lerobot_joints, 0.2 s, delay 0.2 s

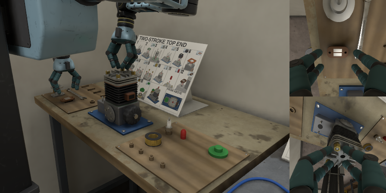R joints 81 -1 -89 71 -83 97 -30, 393 66 199, -30 -7 -95, 22 -97 0, 19, tips 18 -18 131, 19 18 131, -19 18 131, -19 -17 131. L joints 90 80 -124 115 -107 59 28, 359 360 62, 0 0 -100, 98 -21 0, 64, tips 18 40 131, 19 -40 131, -19 -40 131, -19 40 131. Torso joints 843. Base. Camera -278 -561 412, 74 57 -34, 61 -79 0
{"right_j1.pos": 81.4, "right_j2.pos": -1.2, "right_j3.pos": -89.4, "right_j4.pos": 71.4, "right_j5.pos": -82.8, "right_j6.pos": 97.0, "right_j7.pos": -29.6, "right_grip.pos": 17, "right_thumb_x.pos": 18.4, "right_thumb_y.pos": -17.9, "right_thumb_z.pos": 130.7, "right_index_x.pos": 18.6, "right_index_y.pos": 17.7, "right_index_z.pos": 130.9, "right_middle_x.pos": -18.6, "right_middle_y.pos": 17.6, "right_middle_z.pos": 131.2, "right_ring_x.pos": -18.6, "right_ring_y.pos": -17.4, "right_ring_z.pos": 130.9, "left_j1.pos": 89.6, "left_j2.pos": 79.6, "left_j3.pos": -124.5, "left_j4.pos": 114.8, "left_j5.pos": -106.5, "left_j6.pos": 58.6, "left_j7.pos": 27.9, "left_grip.pos": 57, "left_thumb_x.pos": 18.3, "left_thumb_y.pos": 40.1, "left_thumb_z.pos": 131.3, "left_index_x.pos": 18.6, "left_index_y.pos": -39.9, "left_index_z.pos": 131.3, "left_middle_x.pos": -18.6, "left_middle_y.pos": -39.9, "left_middle_z.pos": 130.8, "left_ring_x.pos": -18.6, "left_ring_y.pos": 39.8, "left_ring_z.pos": 130.9, "t1.pos": 843.4, "forward.pos": 0.0, "left.pos": 0.0, "turn_left.pos": 0.0}

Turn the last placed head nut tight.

{"right_j1.pos": 85.7, "right_j2.pos": -6.8, "right_j3.pos": -95.4, "right_j4.pos": 72.3, "right_j5.pos": -90.5, "right_j6.pos": 101.7, "right_j7.pos": -83.3, "right_grip.pos": 17, "right_thumb_x.pos": 18.3, "right_thumb_y.pos": -18.4, "right_thumb_z.pos": 130.7, "right_index_x.pos": 18.6, "right_index_y.pos": 17.6, "right_index_z.pos": 130.9, "right_middle_x.pos": -18.6, "right_middle_y.pos": 17.2, "right_middle_z.pos": 131.1, "right_ring_x.pos": -18.6, "right_ring_y.pos": -17.5, "right_ring_z.pos": 130.8, "left_j1.pos": 89.6, "left_j2.pos": 79.6, "left_j3.pos": -124.5, "left_j4.pos": 114.8, "left_j5.pos": -106.5, "left_j6.pos": 58.6, "left_j7.pos": 27.9, "left_grip.pos": 57, "left_thumb_x.pos": 18.4, "left_thumb_y.pos": 39.7, "left_thumb_z.pos": 131.1, "left_index_x.pos": 18.6, "left_index_y.pos": -39.7, "left_index_z.pos": 131.3, "left_middle_x.pos": -18.6, "left_middle_y.pos": -40.4, "left_middle_z.pos": 130.7, "left_ring_x.pos": -18.6, "left_ring_y.pos": 40.2, "left_ring_z.pos": 130.9, "t1.pos": 843.4, "forward.pos": 0.0, "left.pos": 0.0, "turn_left.pos": 0.0}
